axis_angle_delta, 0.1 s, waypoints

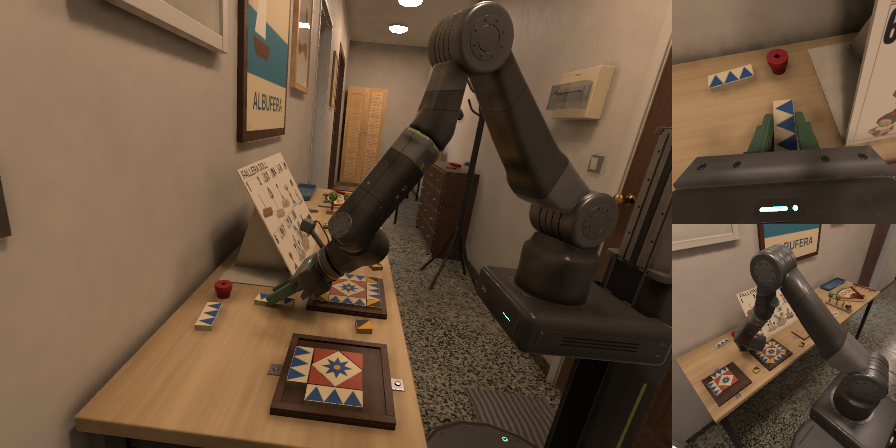R 670 78 25, 76 -12 -64, -15 -99 0, 29. Camera 560 724 389, 0 -96 -29, -100 -3 9

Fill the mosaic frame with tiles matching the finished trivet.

position: -0.9 0.8 3.8; rotation: 0.07 0.23 0.97 0.4; gripper: 0.0
